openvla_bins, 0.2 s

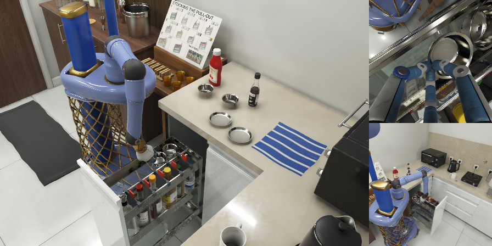R -169 204 1680, 25 55 80, 94 5 -33, 1, tips 0 -7 147, 10 6 147, -6 4 146. Base. Camera 1480, 1 -76 -65

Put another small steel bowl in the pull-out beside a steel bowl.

128 128 128 128 128 128 6 128 127 129 130 129 129 126 129 129 128 128 128
